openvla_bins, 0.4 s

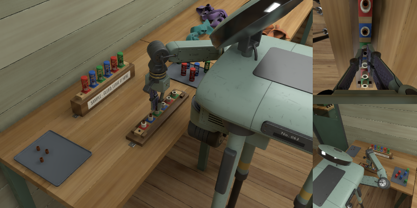R 3 5 1263, -1 78 63, -84 -35 42, 9. Base. Camera 882, 1 -77 -63

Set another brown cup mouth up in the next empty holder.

128 131 130 128 128 128 15 128 128 128
